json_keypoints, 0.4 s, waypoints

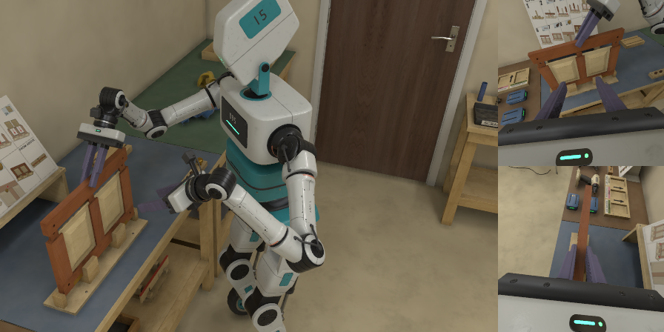R 618 21 316, 47 48 -75, 72 -70 1, 20. L 480 223 352, 49 -69 -53, -82 -58 0, 66. Base. Camera 715 1294 1194, -36 -74 -56, -91 42 2
{"right": {"points": [561.7, -36.0, 405.3, 603.4, 34.8, 315.6, 631.9, 7.2, 315.8]}, "left": {"points": [421.4, 305.5, 415.9, 444.6, 197.8, 351.7, 515.1, 247.3, 351.9]}, "base": [0.0, 0.0, 0.000]}

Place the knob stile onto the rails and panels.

{"right": {"points": [560.9, -37.1, 395.5, 609.8, 27.9, 306.7, 624.2, 14.0, 306.7]}, "left": {"points": [421.4, 305.9, 415.7, 444.5, 197.9, 351.9, 515.0, 247.4, 351.9]}}
